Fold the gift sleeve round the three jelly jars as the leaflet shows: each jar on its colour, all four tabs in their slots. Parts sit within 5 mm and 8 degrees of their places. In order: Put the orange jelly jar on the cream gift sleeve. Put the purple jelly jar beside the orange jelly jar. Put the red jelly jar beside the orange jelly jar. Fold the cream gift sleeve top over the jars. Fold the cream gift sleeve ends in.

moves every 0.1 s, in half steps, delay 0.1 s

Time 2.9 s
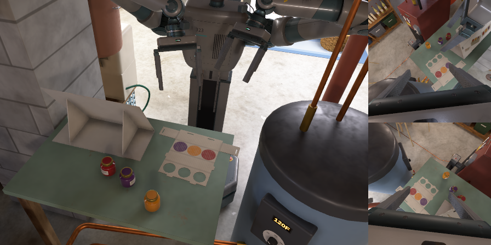C542 R501649463512588453403499475128e416572527 L544639471461580454436512576128e654589487

R497488492496512498500e519476511
R497492497e513486506
hold
hold
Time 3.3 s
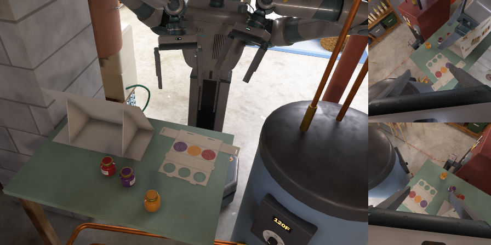C542 R501648462509587451402500481128e420567529 L544639471461580454436512576128e654589487

hold
hold
hold
R499496506
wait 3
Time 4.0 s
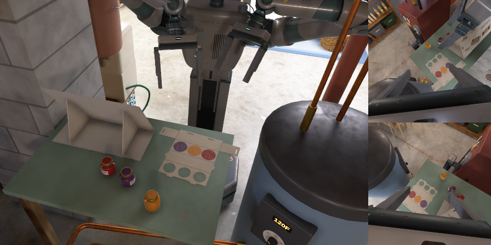C542 R500648462509587451402500481128e420566530 L544639471461580454436512576128e654589487

hold
B498497502
B494487510
B487473522
B481461532
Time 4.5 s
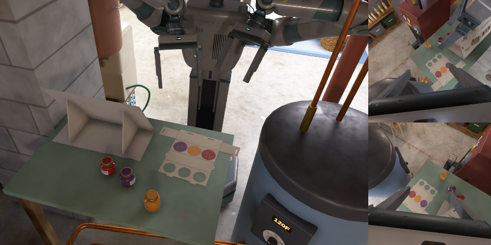C542 R501648462510587451402500480128e419566530 L545640472461580454436512576128e653589490

B478454536
B479453536
B481460532
B486472524
